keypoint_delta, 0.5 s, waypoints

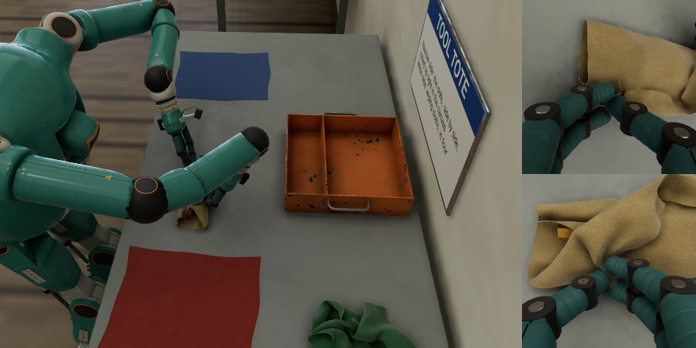R -135 992 883, -50 86 1, 4 0 100, 0, tips 0 -7 146, 12 5 147, -12 5 147. L -202 987 1026, 29 86 -41, -4 -42 -91, 0, tips 0 7 146, 12 -4 147, -12 -5 147. Base. Camera 1022, 0 71 70, 100 0 0

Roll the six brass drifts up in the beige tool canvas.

R504494500t500503499i500497499m500497498 L500500500500498496500502504t500494497i500506497m500504498
